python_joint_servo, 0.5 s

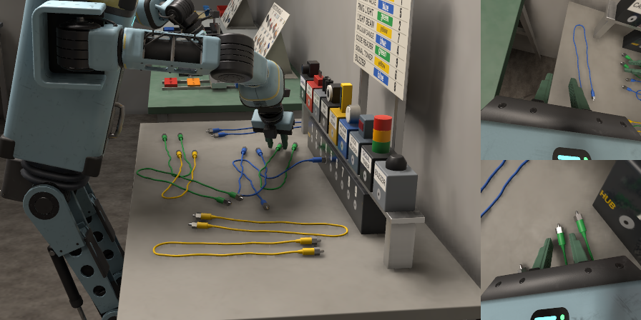R joints 102 4 -119 76 -93 28 9, 519 104 23, 22 51 -83, 92 -39 1, 33. L joints 114 102 -101 141 -116 65 45, 366 417 195, 56 1 -83, 2 -100 0, 33. Torso joints 486. Base. Camera 247 -1784 649, 8 94 -33, 100 -9 0
right.servo_j([1.772, 0.071, -2.075, 1.331, -1.617, 0.482, 0.166])
right.gripper.move(0.033)
left.servo_j([1.991, 1.782, -1.754, 2.458, -2.025, 1.131, 0.789])
left.gripper.move(0.033)
torso.move(0.486)
base.move(0.000, 0.000, 0.000)

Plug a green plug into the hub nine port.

right.servo_j([1.746, 0.050, -2.077, 1.289, -1.622, 0.474, 0.151])
right.gripper.move(0.000)
left.servo_j([1.991, 1.780, -1.755, 2.454, -2.024, 1.129, 0.788])
